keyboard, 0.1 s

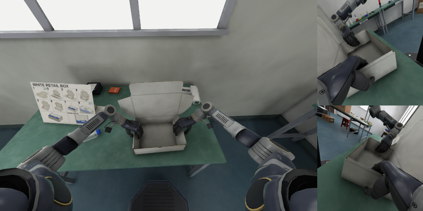R 148 648 329, -17 96 -23, -98 -19 -6, 39, tips 15 23 124, 21 77 126, 3 78 125, -12 79 121, -27 76 109. L -149 648 304, 9 97 -24, -100 9 -1, 14, tips 16 -37 122, 20 -67 125, 3 -66 124, -12 -66 121, -28 -64 109. Base. Head 0 48. Camera 1449, 0 75 67, 100 0 0

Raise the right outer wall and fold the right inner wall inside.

R> r1 q1 l1 x11 thumb 0 1 0 index 0 -2 0 middle 0 -2 0 L> x14
